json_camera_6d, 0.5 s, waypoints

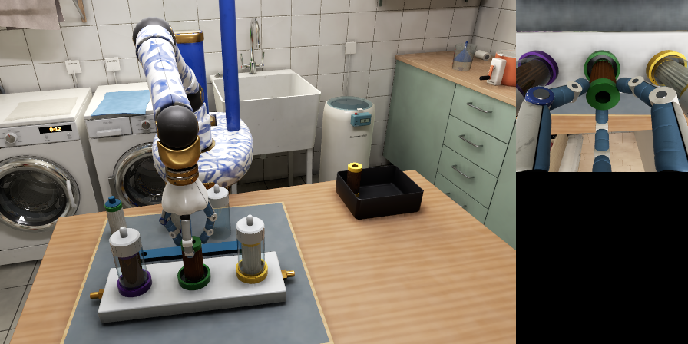R -138 143 800, 1 88 47, 92 17 -35, 38, tips 0 -26 147, 24 14 147, -23 13 147. Base. Camera 1507, -2 -88 -47
{"arm": {"position": [-0.138, 0.143, 0.800], "rotation": [0.385, -0.434, 0.814, 0.923, 0.171, -0.346], "gripper": 0.038, "thumb": [0.000, -0.026, 0.147], "index": [0.024, 0.014, 0.147], "middle": [-0.023, 0.013, 0.147]}, "base": [0.000, 0.000, 0.000]}

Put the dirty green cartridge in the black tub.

{"arm": {"position": [-0.138, 0.113, 0.787], "rotation": [0.385, -0.434, 0.814, 0.923, 0.171, -0.346], "gripper": 0.021, "thumb": [0.000, -0.011, 0.140], "index": [0.004, 0.002, 0.137], "middle": [-0.004, 0.003, 0.137]}, "base": [0.000, 0.000, 0.000]}
